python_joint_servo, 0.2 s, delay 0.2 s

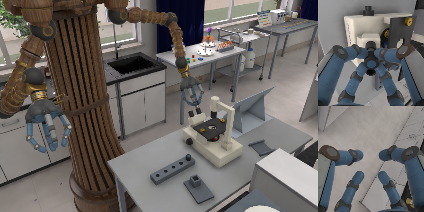R joints -87 -41 104 133 29 -91 109, 623 -519 469, 67 -21 -71, -20 -98 10, 50, tips 0 -35 179, 35 0 179, 0 35 179, -35 0 179. L joints 87 80 -126 119 32 -37 -86, 593 428 230, 56 -11 -82, 71 58 41, 25, tips 0 23 178, 22 0 179, 0 -22 178, -23 0 179. Torso joints 581. Base. Camera 1412 -750 1073, -60 61 -52, 72 70 -2
right.servo_j([-1.514, -0.707, 1.823, 2.318, 0.512, -1.583, 1.909])
right.gripper.move(0.050)
right.move_thumb(0.000, -0.035, 0.179)
right.move_index(0.035, 0.000, 0.179)
right.move_middle(0.000, 0.035, 0.179)
right.move_ring(-0.035, 0.000, 0.179)
left.servo_j([1.524, 1.395, -2.206, 2.079, 0.562, -0.647, -1.499])
left.gripper.move(0.025)
left.move_thumb(0.000, 0.023, 0.178)
left.move_index(0.022, 0.000, 0.179)
left.move_middle(0.000, -0.022, 0.178)
left.move_ring(-0.023, 0.000, 0.179)
torso.move(0.581)
base.move(0.000, 0.000, 0.000)

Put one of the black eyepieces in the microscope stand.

right.move_index(0.035, 0.000, 0.178)
right.move_middle(0.000, 0.035, 0.178)
right.move_ring(-0.034, 0.000, 0.179)
left.servo_j([1.510, 1.379, -2.208, 2.055, 0.554, -0.643, -1.499])
left.gripper.move(0.011)
left.move_thumb(0.000, 0.011, 0.173)
left.move_index(0.004, 0.001, 0.170)
left.move_middle(0.000, -0.006, 0.170)
left.move_ring(-0.005, 0.002, 0.170)
